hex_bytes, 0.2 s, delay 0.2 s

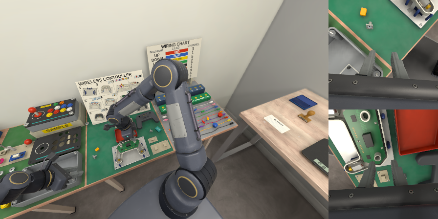R -177 643 361, 16 99 5, -26 -1 97, 30. L -412 634 170, 25 86 43, 87 0 -50, 30. Base. Camera 1527, 0 75 66, 100 0 0

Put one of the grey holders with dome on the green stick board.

6F68EE8CB86368D906BA5800800800800800800B9E800800800
